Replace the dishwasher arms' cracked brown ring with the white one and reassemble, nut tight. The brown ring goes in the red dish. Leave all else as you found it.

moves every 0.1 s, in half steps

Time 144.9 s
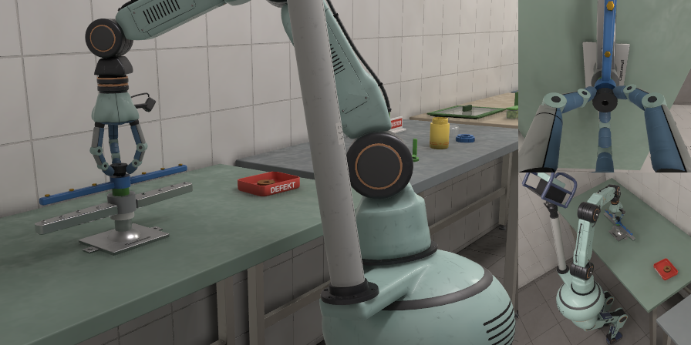C513 R430564555500600500526500404027t500479647i519511646m481511647e512476544

R502498499500612500500
R502498499498612501500t500513494
R500498500498612501500
R500498500500614500500
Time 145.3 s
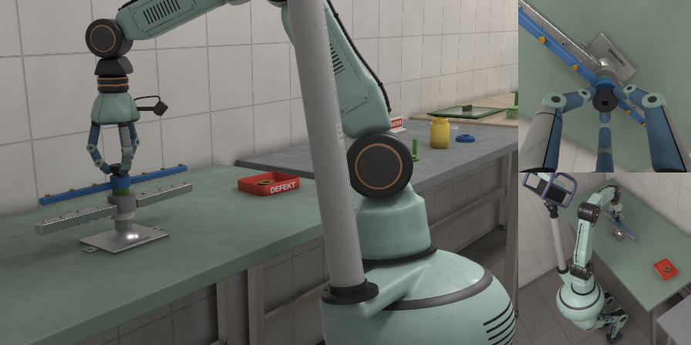C513 R430564556500600500446500416027t500479647i519511646m482511647e512476544

R500498500500612500500
R500498500498610501500
R500498500498612501500
R500498500498612501500
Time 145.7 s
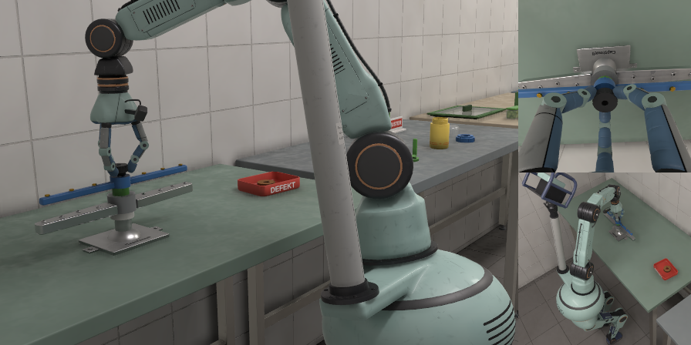C513 R430564556500600500401500483027t500479647i519511646m482511647e512476544

R499498498498612501500
R500498500501612502500
R500498500500612500500
R500498500498614501500
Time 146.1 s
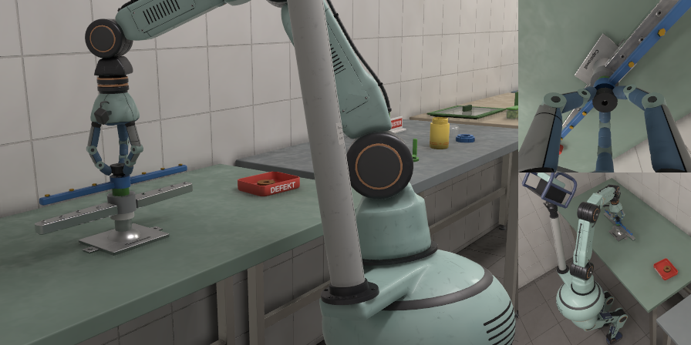C513 R430564555500600500422500562027t500479647i519511646m481511647e512476544

R500498500498612501500i483492492m515489491
R500498500501612502500
R500498500500614500500
R500498500498612501500
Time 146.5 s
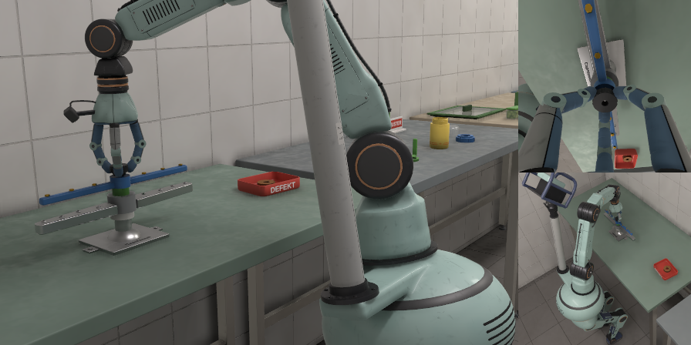C513 R430564555501600500494500600027t500479647i519511646m481511647e512476544

R500498500499612503500
R500498500501612502500
R500498500498612501500
R500498500498612501500
